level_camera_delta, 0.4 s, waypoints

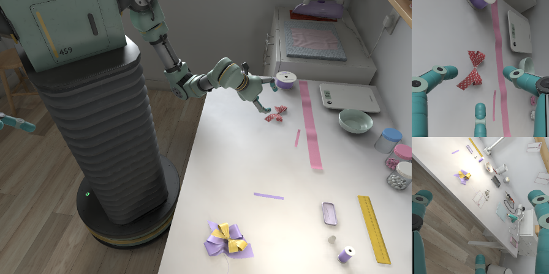R -373 354 323, 83 52 -20, -1 -35 -94, 142, tips 0 -82 147, 71 41 147, -71 41 147. L 220 622 798, 68 67 31, 60 -75 28, 74, tips 0 45 146, 39 -23 147, -39 -22 147. Camera 1469, 0 72 69, 100 1 0

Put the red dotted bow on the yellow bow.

R500500500 L519517500500500500489t500494500i495504500m506504500
